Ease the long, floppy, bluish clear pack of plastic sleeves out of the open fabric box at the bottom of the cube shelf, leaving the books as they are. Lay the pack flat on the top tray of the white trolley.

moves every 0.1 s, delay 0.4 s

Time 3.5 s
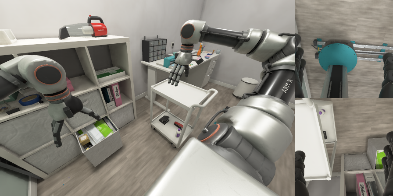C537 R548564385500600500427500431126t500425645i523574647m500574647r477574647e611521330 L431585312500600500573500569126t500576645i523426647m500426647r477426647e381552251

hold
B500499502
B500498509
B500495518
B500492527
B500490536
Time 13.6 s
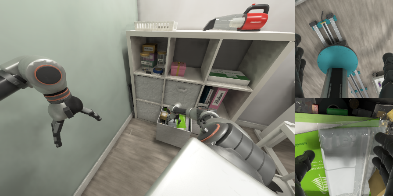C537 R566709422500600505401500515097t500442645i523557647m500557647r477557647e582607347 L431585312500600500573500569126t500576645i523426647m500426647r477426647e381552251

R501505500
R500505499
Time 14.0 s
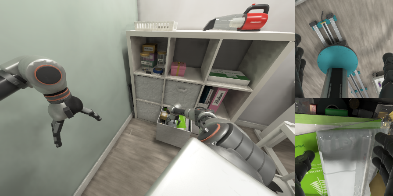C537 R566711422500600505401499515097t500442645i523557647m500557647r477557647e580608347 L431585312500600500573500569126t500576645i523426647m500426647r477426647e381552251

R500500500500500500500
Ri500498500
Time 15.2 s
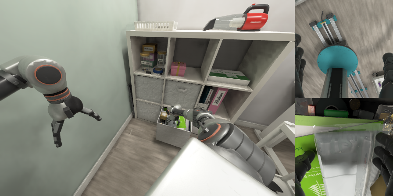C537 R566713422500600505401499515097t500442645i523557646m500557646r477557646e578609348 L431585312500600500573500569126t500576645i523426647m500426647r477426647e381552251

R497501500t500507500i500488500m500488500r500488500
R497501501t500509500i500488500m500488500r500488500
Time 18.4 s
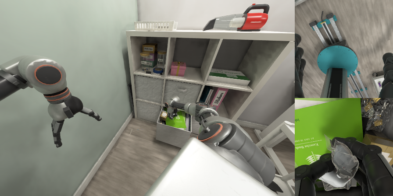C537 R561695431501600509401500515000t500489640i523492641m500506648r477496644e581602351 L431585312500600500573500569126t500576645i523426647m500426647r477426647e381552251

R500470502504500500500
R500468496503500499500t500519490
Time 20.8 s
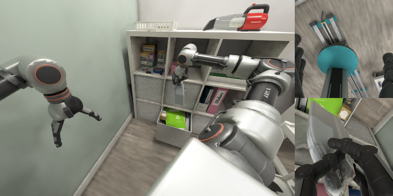C537 R553585417492597525404499473000t500493640i523486639m500509650r477491642e613539337 L431585312500600500573500569126t500576645i523426647m500426647r477426647e381552251

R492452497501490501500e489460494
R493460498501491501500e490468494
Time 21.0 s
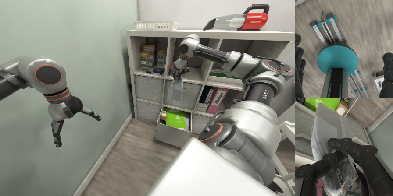C537 R551573416490596525407500464000t500494640i523486639m500509650r477491642e611541339 L431585312500600500573500569126t500576645i523426647m500426647r477426647e381552251

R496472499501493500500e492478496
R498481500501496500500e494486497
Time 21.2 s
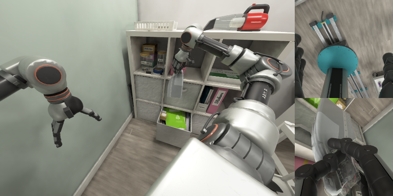C537 R550562416488596525410500456000t500494639i523486639m500509650r477491642e609537340 L431585312500600500573500569126t500576645i523426647m500426647r477426647e381552251

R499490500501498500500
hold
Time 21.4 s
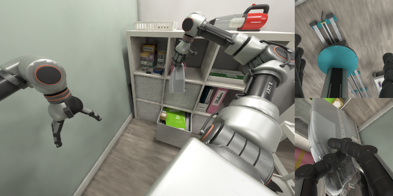C537 R548551415485596524414500449000t500494639i523486639m500509650r477491642e607528339 L431585312500600500573500569126t500576645i523426647m500426647r477426647e381552251

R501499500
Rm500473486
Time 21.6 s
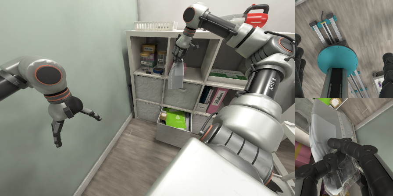C537 R547545415484596524417500444000t500494639i523486639m500509650r477491642e604523338 L431585312500600500573500569126t500576645i523426647m500426647r477426647e381552251

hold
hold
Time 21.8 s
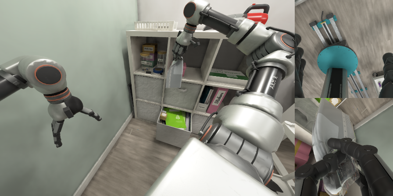C537 R547542415483596524418500443000t500494639i523486639m500510650r477491642e604521338 L431585312500600500573500569126t500576645i523426647m500426647r477426647e381552251

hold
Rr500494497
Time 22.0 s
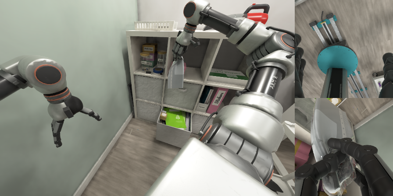C537 R547542415483596524418500443000t500495639i523486639m500510651r477491642e604521338 L431585312500600500573500569126t500576645i523426647m500426647r477426647e381552251

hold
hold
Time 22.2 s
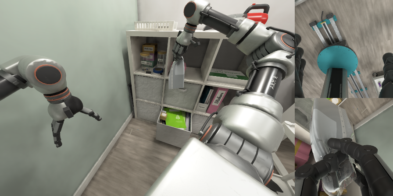C537 R547542415483596524418500443000t500495639i523486639m500510651r477491642e604521338 L431585312500600500573500569126t500576645i523426647m500426647r477426647e381552251

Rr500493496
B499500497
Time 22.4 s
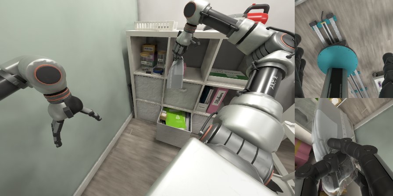C537 R547542415483596524418500443000t500495639i523486639m500510651r477491642e604521338 L431585312500600500573500569126t500576645i523426647m500426647r477426647e381552251

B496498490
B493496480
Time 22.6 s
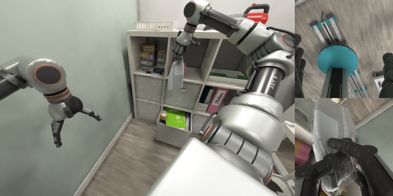C537 R547542415483596524418500443000t500496639i523486639m500510650r477491642e604521338 L431585312500600500573500569126t500576645i523426647m500426647r477426647e381552251

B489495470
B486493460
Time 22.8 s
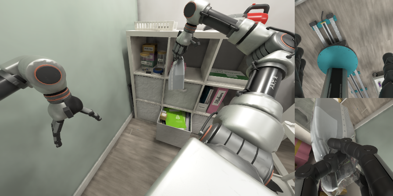C537 R547542415483596524418500443000t500495639i523486639m500510650r477490642e604521338 L431585312500600500573500569126t500576645i523426647m500426647r477426647e381552251

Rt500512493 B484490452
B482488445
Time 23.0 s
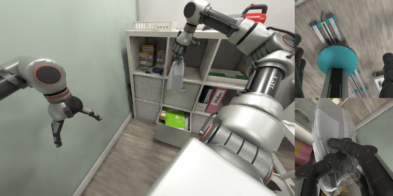C537 R547542415484596524418500443000t500496639i523486639m500510650r477490642e604521338 L431585312500600500573500569126t500576645i523426647m500426647r477426647e382552251

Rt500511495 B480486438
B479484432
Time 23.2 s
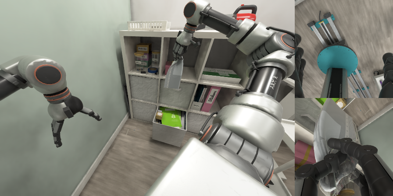C537 R547542415483596524418500443000t500496638i523486639m500510650r477490642e604521337 L431585312500600500573500568126t500576645i523426647m500426647r477426647e381552251

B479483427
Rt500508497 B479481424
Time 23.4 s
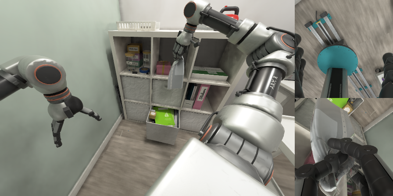C537 R547542415483596524418500443000t500498637i523486639m500511651r477490642e604521338 L431585312500600500573500569126t500576645i523426647m500426647r477426647e381552251

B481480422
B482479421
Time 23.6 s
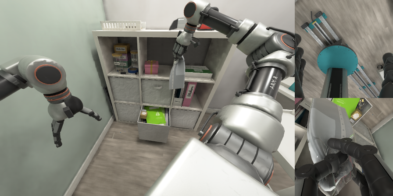C537 R547542415483596524418500443000t500499636i523486639m500511651r477490642e609521335 L431585312500600500573500569126t500576645i523426647m500426647r477426647e384552254

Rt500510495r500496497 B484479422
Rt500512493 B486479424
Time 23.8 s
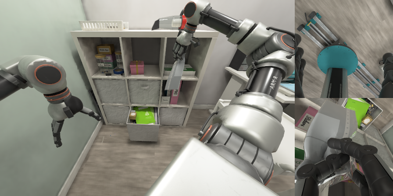C537 R547542415483596524418500443000t500500636i523486639m500511651r477489641e604521338 L431585312500600500573500569126t500576645i523426647m500426647r477426647e381552251

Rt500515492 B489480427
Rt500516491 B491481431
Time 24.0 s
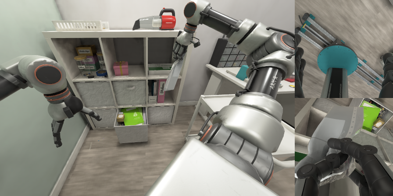C537 R547542415483595524418500443000t500500637i523486639m500511651r477489641e604521338 L431585312500600500573500569126t500576645i523426647m500426647r477426647e381552251

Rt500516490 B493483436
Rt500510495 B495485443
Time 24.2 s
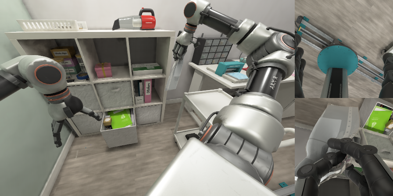C537 R547542415483595524418500443000t500497639i523486639m500511651r477488641e608521335 L431585312500600500573500569126t500576645i523426647m500426647r477426647e383552255

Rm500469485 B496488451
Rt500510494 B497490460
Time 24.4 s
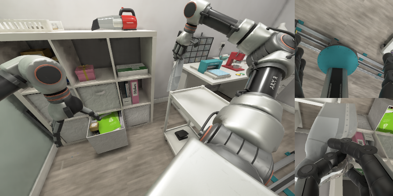C537 R547542415483595524418500443000t500498640i523486639m500511651r477488641e604521338 L431585312500600500573500569126t500576645i523426647m500426647r477426647e381552251

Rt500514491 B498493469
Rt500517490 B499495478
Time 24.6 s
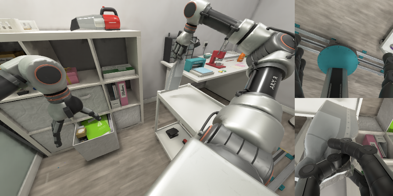C537 R547542415483595524418500443000t500502636i523486639m500514652r477488641e604521338 L431585312500600500573500569126t500576645i523426647m500426647r477426647e381552251

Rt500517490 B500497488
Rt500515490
